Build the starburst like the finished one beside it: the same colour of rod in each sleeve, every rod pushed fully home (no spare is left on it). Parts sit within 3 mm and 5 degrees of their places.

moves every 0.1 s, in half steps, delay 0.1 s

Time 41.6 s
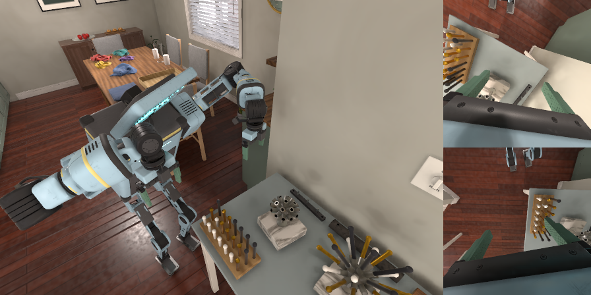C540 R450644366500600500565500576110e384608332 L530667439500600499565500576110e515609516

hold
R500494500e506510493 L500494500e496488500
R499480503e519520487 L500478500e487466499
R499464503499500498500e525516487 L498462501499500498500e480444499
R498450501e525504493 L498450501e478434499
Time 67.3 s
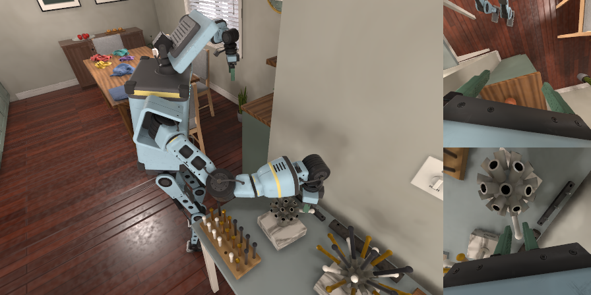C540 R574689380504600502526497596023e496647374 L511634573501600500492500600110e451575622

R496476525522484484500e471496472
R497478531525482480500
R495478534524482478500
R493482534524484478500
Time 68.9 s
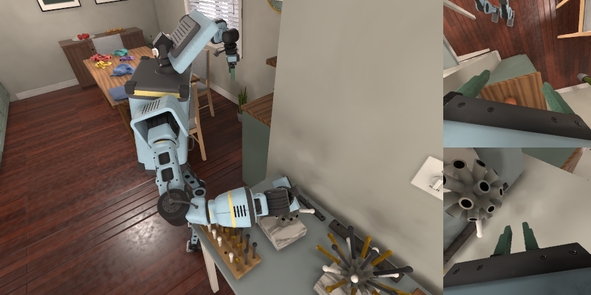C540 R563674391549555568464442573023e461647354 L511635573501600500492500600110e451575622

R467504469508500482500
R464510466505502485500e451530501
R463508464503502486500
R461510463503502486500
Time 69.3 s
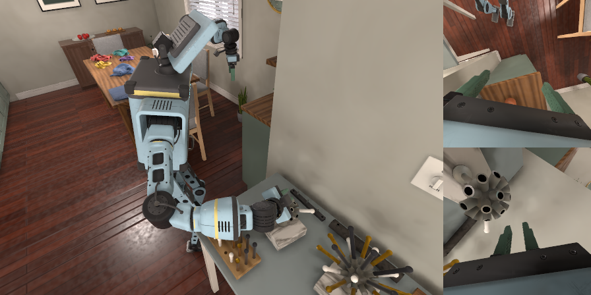C540 R556675384555544571457443570023e450647352 L511635573501600500492500600110e451575622

R452512456502504482500e443556519
R436522441499508481500e425564528
R424526432496510482500
R422528433492508484500
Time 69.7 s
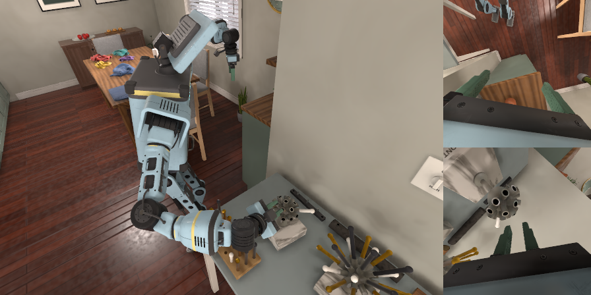C540 R544678373564536568452449571023e436659356 L511635573501600500492500600110e451575622

R423532435490508484500
R424536438488510485500
R423538441486510486500e442524532
R421542442485510488500
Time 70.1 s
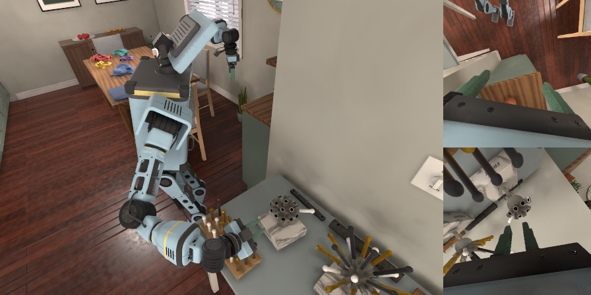C540 R527685358572533561452461579023e422668364 L511634573501600500492500600110e451575622

R422546444483510489500
R422550445481510490500
R426554448479510491500
R429560452478510491500
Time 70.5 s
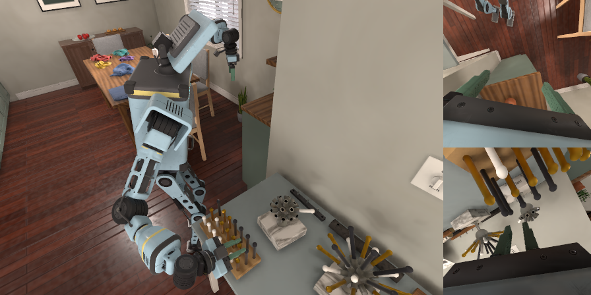C540 R509695346580534550456476586023e411673371 L511635573501600500492500600110e451575622

R441564462478510493500e478518527
R460566472479510495500e486518524
R484564485481508494500e499522522
R508556499483506495500
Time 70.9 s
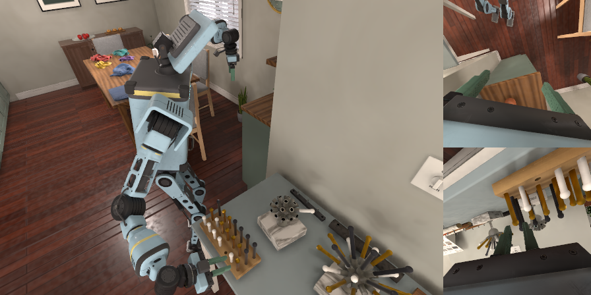C540 R498710338585536539461492592023e406677377 L511635573501600500492500600110e451575622

R518542504489504498500
R519526506494502500500
R512512504
hold
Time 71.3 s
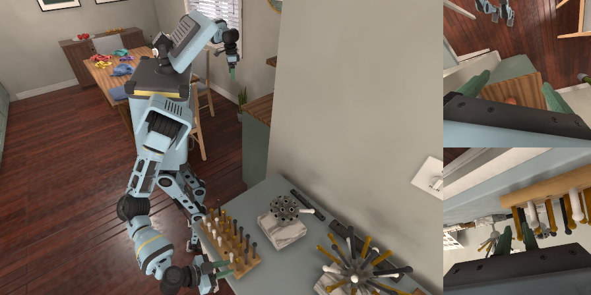C540 R502717339586537534463500593023e408681381 L511635573501600500492500600110e451575622

hold
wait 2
R512504504498502501500
R525510510
R530512512498500501500
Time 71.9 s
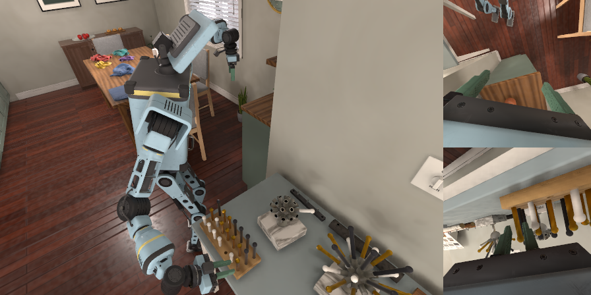C540 R503718339586538533464501593023e409682381 L511634573501600500492500600110e451575622

R529512510
R522508507
R513506506
hold
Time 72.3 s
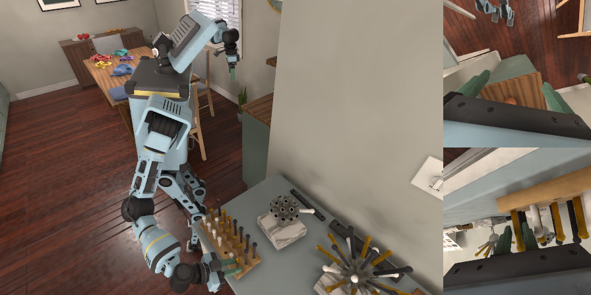C540 R508720341586538533464501593023e412684381 L511634573501600500492500600110e451575622

hold
R500500500500500500476
hold
hold
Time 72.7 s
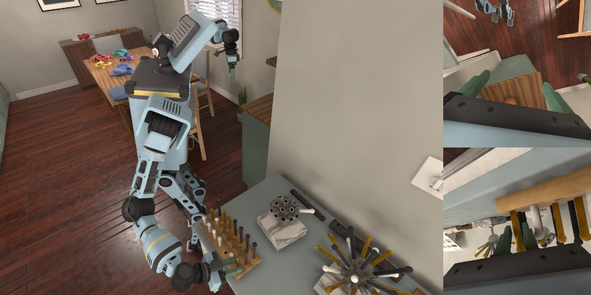C540 R509721342586538533464501593023e412684381 L511634573501600500492500600110e451575622

hold
hold
hold
R500482500
R500462500
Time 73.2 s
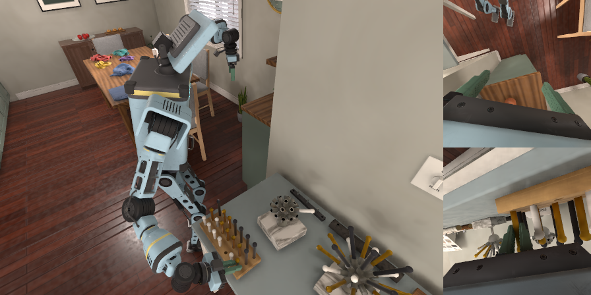C540 R509721342586538533464501593010e412684381 L511634573501600500492500600110e451575622

R500450500
R499444503
R496430506e471474490
R492416514499502498500e461470493
